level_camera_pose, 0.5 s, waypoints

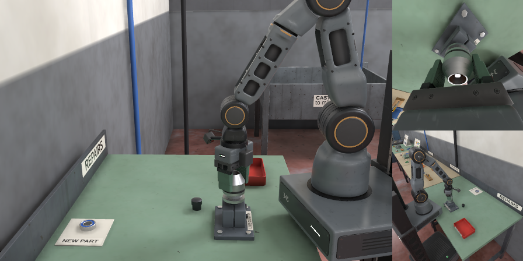R 90 478 1030, 0 100 0, 67 0 75, 58. Base. Camera 603, 0 31 95, 100 1 0
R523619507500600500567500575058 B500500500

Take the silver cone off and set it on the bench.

R519603507500600500566500575048
